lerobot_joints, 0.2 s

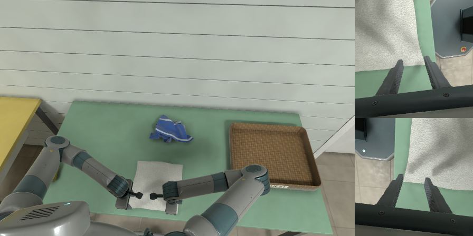R joints 67 43 -112 140 47 -81 15, 328 -189 47, 3 -1 -100, 100 -2 3, 52. L joints 65 19 -108 131 53 -87 26, 327 37 47, 3 0 -100, -100 1 -3, 52. Torso joints 812. Base. Camera 40 -259 1228, 58 8 -81, 11 -99 -2
{"right_j1.pos": 66.7, "right_j2.pos": 43.1, "right_j3.pos": -112.5, "right_j4.pos": 139.8, "right_j5.pos": 47.4, "right_j6.pos": -81.3, "right_j7.pos": 15.1, "right_grip.pos": 41, "left_j1.pos": 65.1, "left_j2.pos": 19.2, "left_j3.pos": -108.2, "left_j4.pos": 130.9, "left_j5.pos": 53.2, "left_j6.pos": -87.5, "left_j7.pos": 25.9, "left_grip.pos": 40, "t1.pos": 812.4, "forward.pos": 0.0, "left.pos": 0.0, "turn_left.pos": 0.0}

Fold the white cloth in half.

{"right_j1.pos": 63.3, "right_j2.pos": 42.2, "right_j3.pos": -113.8, "right_j4.pos": 137.1, "right_j5.pos": 43.1, "right_j6.pos": -79.8, "right_j7.pos": 15.2, "right_grip.pos": 41, "left_j1.pos": 62.3, "left_j2.pos": 19.0, "left_j3.pos": -110.3, "left_j4.pos": 128.5, "left_j5.pos": 49.1, "left_j6.pos": -86.1, "left_j7.pos": 25.4, "left_grip.pos": 40, "t1.pos": 812.6, "forward.pos": -0.1, "left.pos": -0.2, "turn_left.pos": 0.0}
